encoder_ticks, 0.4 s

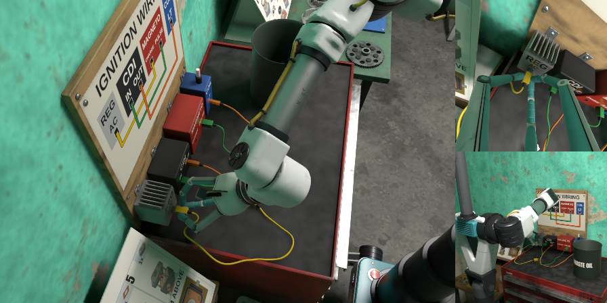R joints 102 -5 -121 76 -118 59 6, 670 151 68, 68 0 -73, 3 -100 2, 8, tips 0 -23 198, 4 1 200, -3 1 199. Torso joints 487. Camera 457 484 857, 17 -53 -83, -96 -29 -1
3213,1986,668,2918,707,2719,2118,8,0,-23,198,4,1,200,-3,1,199,487

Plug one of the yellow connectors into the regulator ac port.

3197,1967,671,2860,727,2736,2102,80,0,22,177,-52,-30,155,51,-30,156,487
